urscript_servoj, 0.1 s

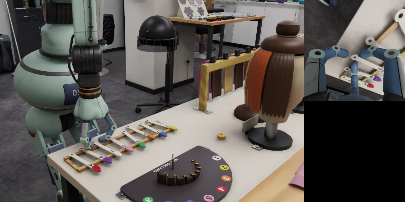R joints 24 40 120 14 14 -38, 350 -174 9, 0 0 -100, 100 2 0, 28, tips 0 -22 132, 19 11 132, -19 11 132. Torso joints 274. Base. Camera 995 -644 448, -62 70 -36, 75 67 1
servoj([0.4214, 0.6900, 2.0948, 0.2392, 0.2366, -0.6703])
rq_move(205)
set_thumb([0.000, -0.022, 0.132])
set_index([0.019, 0.011, 0.132])
set_middle([-0.019, 0.011, 0.132])
set_torso([0.274])
set_base([0.000, 0.000, 0.0000])

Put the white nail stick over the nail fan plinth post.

servoj([0.4212, 0.6948, 2.0915, 0.2384, 0.2375, -0.6693])
rq_move(214)
set_thumb([0.000, -0.017, 0.132])
set_index([0.015, 0.009, 0.132])
set_middle([-0.015, 0.009, 0.132])
